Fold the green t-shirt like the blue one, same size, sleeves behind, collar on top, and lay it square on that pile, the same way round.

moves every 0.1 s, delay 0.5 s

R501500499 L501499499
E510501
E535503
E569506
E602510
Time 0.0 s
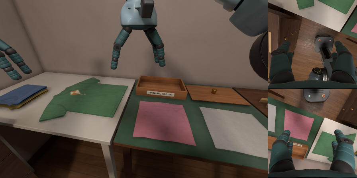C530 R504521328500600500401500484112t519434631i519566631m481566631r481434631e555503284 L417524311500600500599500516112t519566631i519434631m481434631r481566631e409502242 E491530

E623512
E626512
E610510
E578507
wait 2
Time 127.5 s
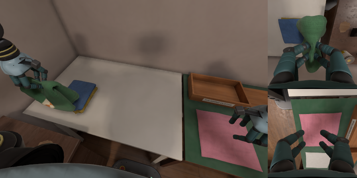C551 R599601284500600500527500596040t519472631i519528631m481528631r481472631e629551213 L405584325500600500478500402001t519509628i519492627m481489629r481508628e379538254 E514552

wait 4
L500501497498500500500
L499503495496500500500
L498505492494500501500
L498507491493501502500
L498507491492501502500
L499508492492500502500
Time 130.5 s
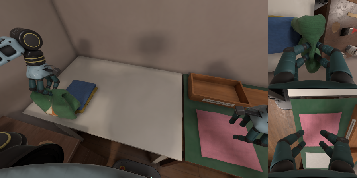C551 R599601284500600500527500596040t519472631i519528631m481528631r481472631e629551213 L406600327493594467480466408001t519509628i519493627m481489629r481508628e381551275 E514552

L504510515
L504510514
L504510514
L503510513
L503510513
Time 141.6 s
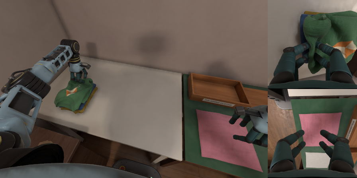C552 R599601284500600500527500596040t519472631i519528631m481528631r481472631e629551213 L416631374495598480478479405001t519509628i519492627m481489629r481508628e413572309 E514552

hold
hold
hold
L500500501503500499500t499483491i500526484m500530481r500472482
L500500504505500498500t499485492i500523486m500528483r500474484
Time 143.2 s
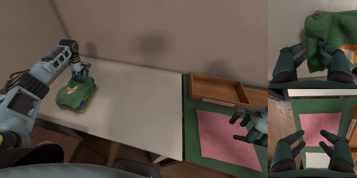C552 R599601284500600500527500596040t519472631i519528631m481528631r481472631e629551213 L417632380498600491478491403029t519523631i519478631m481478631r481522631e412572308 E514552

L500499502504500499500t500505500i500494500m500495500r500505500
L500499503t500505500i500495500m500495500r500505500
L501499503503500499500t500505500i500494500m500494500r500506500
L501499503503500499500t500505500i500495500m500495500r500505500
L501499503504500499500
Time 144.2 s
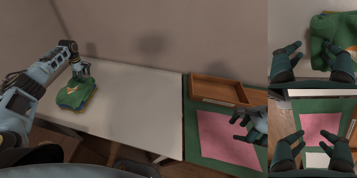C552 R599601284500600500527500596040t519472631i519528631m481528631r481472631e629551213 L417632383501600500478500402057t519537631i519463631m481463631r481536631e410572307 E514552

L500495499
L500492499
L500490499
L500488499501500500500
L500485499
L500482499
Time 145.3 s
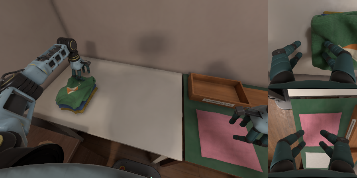C552 R599601284500600500527500596040t519472631i519528631m481528631r481472631e629551213 L418627384500600503478503402059t519538631i519462631m481462631r481537631e408570306 E514552

L493462476
L492465473
L492469471
L492473469
L491477467
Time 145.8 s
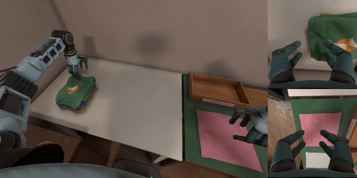C552 R599601284500600500527500596040t519472631i519528631m481528631r481472631e629551213 L417616382500600503478503402059t519538631i519462631m481462631r481537631e404567304 E514552

L491480466498500500500
L491484466497500500500
L491486468
L492489472497500500500
L493491476
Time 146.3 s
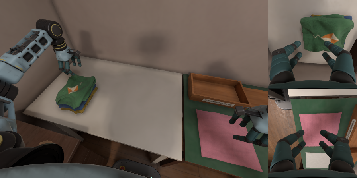C552 R599601284500600500527500596040t519472631i519528631m481528631r481472631e629551213 L414603371500600504478503402059t519538631i519462631m481462631r481537631e394563295 E514552

L496495483
hold
hold
hold
hold
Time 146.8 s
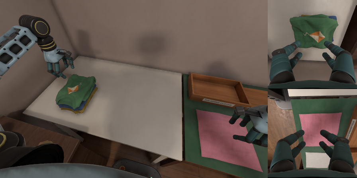C551 R599601284500600500527500596040t519472631i519528631m481528631r481472631e629551213 L411597359499600501478501402059t519538631i519462631m481462631r481537631e387558286 E514552

Lt500496501i500501501m500501501r500499501
Lt500479504i500505504m500506505r500494505
Lt500459502i500517508m500516508r500484508
Lt500444493i500523508m500522507r500478507
Lt500445482i500522505m500518505r500482505
Lt500466484i500515501m500515501r500485501
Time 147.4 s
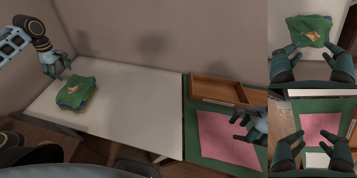C552 R599601284500600500527500596040t519472631i519528631m481528631r481472631e629551213 L410596356500600500478500402059t519538631i519462631m481462631r481537631e386557285 E514552

Lt500478486i500517498m500509500
Lt500485488i500517499m500506499r500494499
Lt500488490
L499500499502500499500t500488489i500516499
L497501499505498499500t500486487i500516499
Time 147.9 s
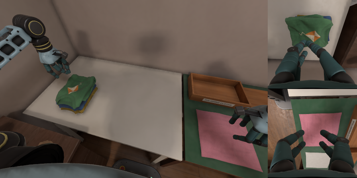C552 R599601284500600500527500596040t519472631i519528631m481528631r481472631e629551213 L410596356500600500478500402000t519483630i519473641m481482640r481518640e386557285 E514552

L496502499508497498500t500483485
L495503500511496498500t500486487i500514499
L495503500512495497500t500485486i500514499
L495504500513495497500t500486486i500515499
L495504500514494497500i500519498
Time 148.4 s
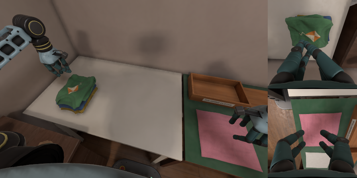C552 R599601284500600500527500596040t519472631i519528631m481528631r481472631e629551213 L410596356500600501478501402000t519482629i519472641m481490639r481511640e385556284 E514552

L495505500515494498500t500486486i500518498
L494505501516494498500t500486486i500516499
L494506501517494498500t500486486
L493506501518493498500t500486486i500513499e496482472
L494506500519493499500t500486486i500516499e498483475
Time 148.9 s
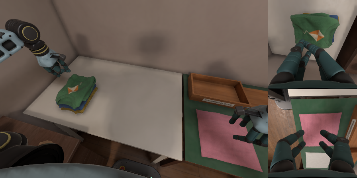C551 R599601284500600500527500596040t519472631i519528631m481528631r481472631e629551213 L408598357503599516485516403000t519482627i519472641m481490639r481511640e381550275 E514552

L494506500519493499500t500486487i500514499
L494507500520493500500t500486487i500511499
L493508500520493500500t500486487i500507500
L494508500521492500500t500486488
L494507500521492501500
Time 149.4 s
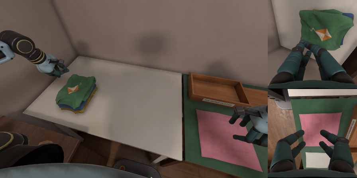C551 R599601284500600500527500596040t519472631i519528631m481528631r481472631e629551213 L405600358502592538494539408000t519484627i519474641m481490639r481511640e379542264 E514552

L495507500521493501500t500487489i500507500
L496507500521494501500
L496507500521494502500
L497507500520495502500t500487490i500507499
L497506500519495503500i500507499
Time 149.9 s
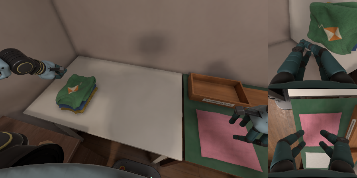C551 R599601284500600500527500596040t519472631i519528631m481528631r481472631e629551213 L402604359497578563503563422000t519485626i519474641m481490639r481511639e379536256 E514552

L498506501518496503500i500507498
L498505501518496503500
L499505501517497503500t500488491
L498504500516497503500i500511498
L499504500515498503500i500509499
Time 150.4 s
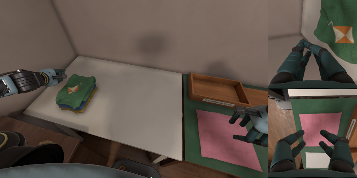C551 R599601284500600500527500596040t519472631i519528631m481528631r481472631e629551213 L400606360489557581508582443000t519484626i519473641m481490639r481511639e378541253 E514552

L499504500514498503500
L499504499513499502500
L499503499512499502500
L499503499511499502500t500491492
L499503499510499502500i500509500
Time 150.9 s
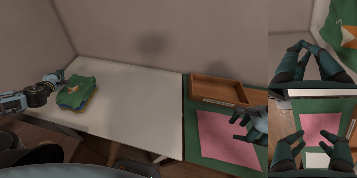C551 R599601284500600500527500596040t519472631i519528631m481528631r481472631e629551213 L399609361482537591506593464000t519481625i519472640m481490639r481511639e378548255 E514552

L499502499508499502500
Li500510500
Li500510500
Li500510499
hold
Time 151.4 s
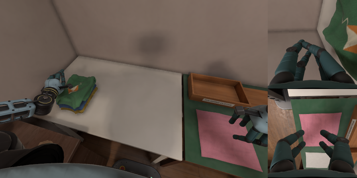C551 R599601284500600500527500596040t519472631i519528631m481528631r481472631e629551213 L399610361480520596504598481000t519481625i519471640m481490639r481511639e378551259 E514552

Li500512498
L501500500t500491493i500513498
L502502503499502500500i500509499
L503505506498503499500
L504507509497504499500
L504509510497505499500t500491492
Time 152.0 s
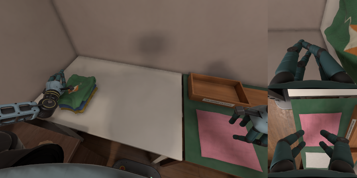C551 R599601284500600500527500596040t519472631i519528631m481528631r481472631e629551213 L399610361479514597503599486000t519481624i519471640m481490639r481511639e378551261 E514552

L504511510497505499500t500492493
L504512508496505499500
L503513506t500492493
L503513505497503500500
L502514504497502500500i500510499
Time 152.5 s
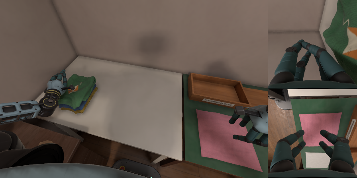C551 R599601284500600500527500596040t519472631i519528631m481528631r481472631e629551213 L400612364483517597503599484000t519480624i519471640m481490639r481511639e378552263 E514552

L501512502497502500500t500492494
L501509501
hold
L500501499
Lt500492493
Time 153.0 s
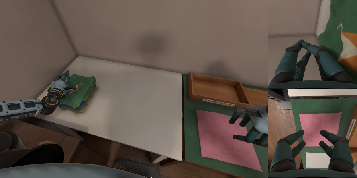C551 R599601284500600501527500596040t519472631i519528631m481528631r481472631e629551213 L401618367488521597503598479000t519480624i519470640m481490639r481511639e379554266 E514552

hold
Li500510500
L500500499
L500503499i500511499
L500505499501501500500i500511499
L500507499
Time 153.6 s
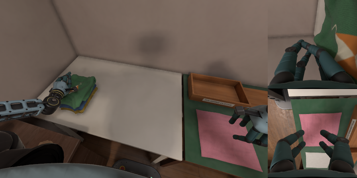C551 R599601284500600500527500596040t519472631i519528631m481528631r481472631e629551213 L402620367489523597503597477000t519479624i519470640m481490639r481511639e379554268 E514552

L500507499t500492494
L500507499t500491494i500512499
L500507499t500489493i500513499
L500507499t500488493i500515499
L500507499
L500507499t500488492i500517500
L499507499
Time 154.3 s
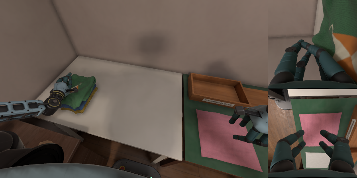C551 R599601284500600500527500596040t519472631i519528631m481528631r481472631e629551213 L402623367490522597502598478000t519479624i519470640m481490639r481511639e380555269 E514552

L500507499i500522499
L500507499t499488491i500520499
L501507499t499487490
L500507499t500490493
L500507499t500489492
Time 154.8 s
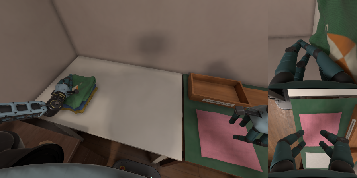C551 R599601284500600500527500596040t519472631i519528631m481528631r481472631e629551213 L401626367490522597502598478000t519477626i519467641m481490639r481511639e380556271 E514552

L500507499t500490493
L500507499i500521499
L500507499
L500507499t500491493
L500505499t500490493i500521499
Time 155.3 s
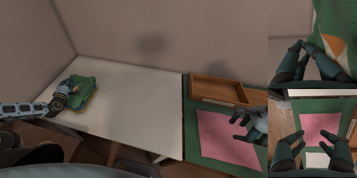C551 R599601284500600500527500596040t519472631i519528631m481528631r481472631e629551213 L401629367490522597502598478000t519477627i519466641m481490639r481510639e381558273 E514552

L500503499i500520499
Lr500502501
Lt500491494
hold
hold
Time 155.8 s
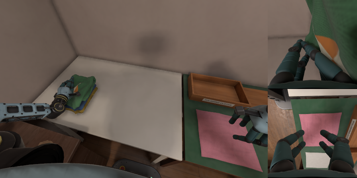C551 R599601284500600501527500596040t519472631i519528631m481528631r481472631e629551213 L401632367490522597502598478000t519477627i519466641m481490639r481509639e382559275 E514552

Lr500503500
hold
Lr500504501
hold
hold
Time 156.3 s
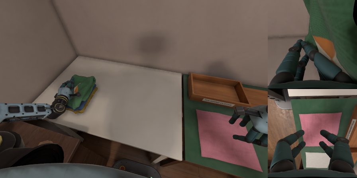C551 R599601284500600500527500596040t519472631i519528631m481528631r481472631e629551213 L401633367490522597502597478000t519477627i519466641m481490639r481511640e382559276 E514552

Lr500503500
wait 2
Lr500502500
hold
Lr500501499
Lr500500499
hold
Lr500500499
Lr500499500
Lr500498500
hold
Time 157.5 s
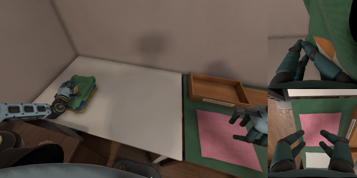C551 R599601284500600500527500596040t519472631i519528631m481528631r481472631e629551213 L401633367490522597502597478000t519477627i519466641m481490639r481511639e382559276 E514552

hold
Lr500501501
Lr500502501
Lr500504501
Lr500505501
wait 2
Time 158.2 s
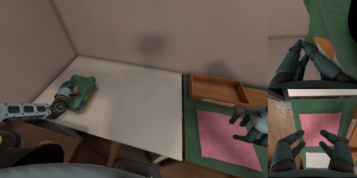C551 R599601284500600500527500596040t519472631i519528631m481528631r481472631e629551213 L401633367490522597502597478000t519477627i519466641m481490639r481507639e382559276 E514552

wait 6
Lr500501501
hold
hold
hold
L500497500
L500493500500499500500r500501500
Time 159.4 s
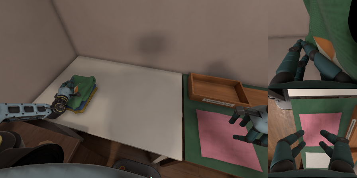C551 R599601284500600500527500596040t519472631i519528631m481528631r481472631e629551213 L401633367490522597502597478000t519477627i519466641m481490639r481511640e382559276 E514552

L500489500
L500487499r500500499
L501486499r500499500
L501484499
L501483500
L501482500
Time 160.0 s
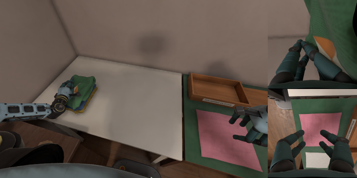C551 R599601284500600500527500596040t519472631i519528631m481528631r481472631e629551213 L401632367489522597502597478000t519478627i519466641m481490639r481512640e382558275 E514552

L502481501
L503480501500501500500r500501500
L507478503r500499500
L511477504500502500500t500492493i500519500
L515479506501503500500i500518500
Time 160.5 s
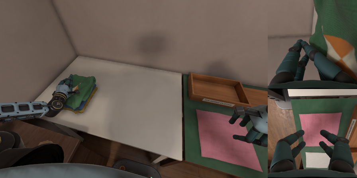C551 R599601284500600500527500596040t519472631i519528631m481528631r481472631e629551213 L402626367489522597503597478000t519478627i519466641m481490639r481511640e380556271 E514552

L519484507i500517500
L524490509501504500500t500490491i500517499
L530495512500505500500
L536498515500506500500
L540499517500507500500i500515499
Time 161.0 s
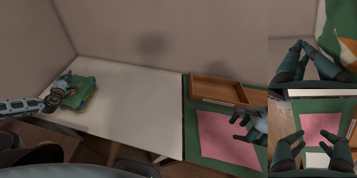C551 R599601284500600500527500596040t519472631i519528631m481528631r481472631e629551213 L404617369490523597502597477000t519478627i519466641m481490639r481510640e379553267 E514552

L540499517500507500500i500516499
L536499516500507500500t500491493i500516498
L530500514500506500500
L524501512500505500500t500492494i500515498
L520504510500504500500t500492493i500515498
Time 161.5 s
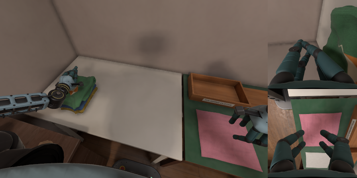C551 R599601284500600500527500596040t519472631i519528631m481528631r481472631e629551213 L415614374496522597501597478000t519479627i519468641m481490639r481510640e381556273 E514552

L517505508500504500500t500493493i500515499
L514506507500504500500i500514499e507503514
L511506506
L508505505500502500500t500493493i500513500
L506505504500502500500
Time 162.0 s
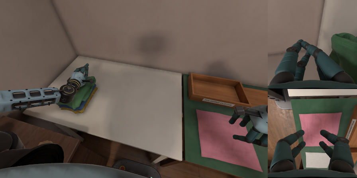C551 R599601284500600500527500596040t519472631i519528631m481528631r481472631e629551213 L429615380504522597499597478000t519478626i519468640m481490639r481510640e384559280 E514552

L504503502t500494493
Li500513499
hold
Lt500493494i500512498
Lt500491493i500510498
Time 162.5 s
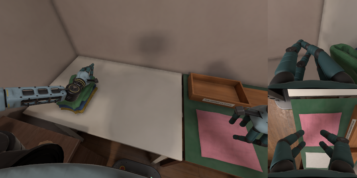C552 R599601284500600500527500596040t519472631i519528631m481528631r481472631e629551213 L434617383508522597498597478000t519479625i519468640m481490639r481510640e386560285 E514552

hold
L500500500i500510499
L501500502
L501500505t500493493i500511500
L501500506i500511500
